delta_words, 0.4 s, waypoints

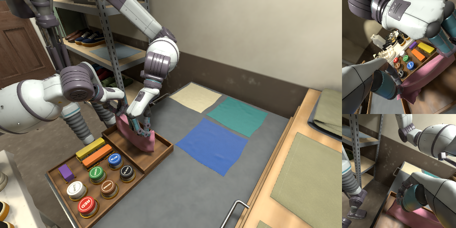R -258 463 569, -13 98 11, 67 0 75, 0, tips 23 66 148, 30 81 153, 6 65 152. L -107 464 456, 17 97 -16, 66 1 75, 0, tips 24 -56 152, 30 -76 153, 6 -61 155. Base. Camera 606, -1 64 77, 100 2 0

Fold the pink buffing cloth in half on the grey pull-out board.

R right 19 up 28 away 25 tipaway 1 tipleft 1t500506497i500494498m500499499 L right 17 up 30 away 22 tipnear 1 tipright 1 open 1t500481492i499510497m500509495 B500500500
